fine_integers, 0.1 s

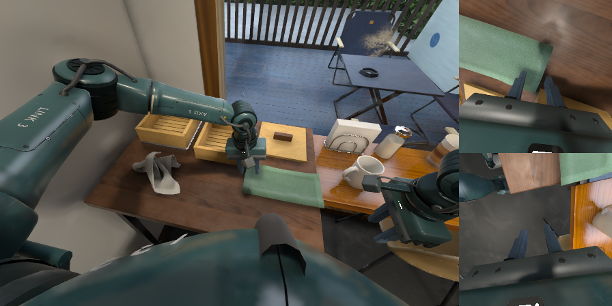R 315 -279 117, 1 1 -100, 100 1 1, 34. L 465 23 52, 0 -16 -99, -4 99 -16, 38. Base. Head 11 49. Camera 106 15 535, 65 13 -75, 20 -98 0
31469,-27875,11668,22061,22345,221,3373,46547,2349,5185,667,-31260,2563,3830,0,0,0,1995,8490

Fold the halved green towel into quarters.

29701,-28685,9769,22115,22429,15,3373,46275,2500,4098,-79,-31304,2522,3830,-14,-7,0,2012,8482
